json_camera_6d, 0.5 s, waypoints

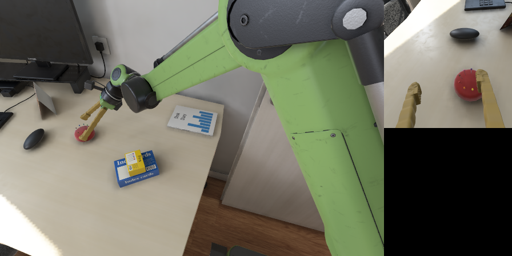R -403 -4 720, -72 63 29, -34 -69 64, 96. Camera 1373, 5 -69 -72
{"arm": {"position": [-0.403, -0.004, 0.720], "rotation": [-0.605, -0.365, -0.707, -0.336, -0.689, 0.642], "gripper": 0.096}}

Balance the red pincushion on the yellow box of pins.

{"arm": {"position": [-0.441, -0.017, 0.743], "rotation": [-0.594, -0.384, -0.707, -0.320, -0.693, 0.646], "gripper": 0.096}}
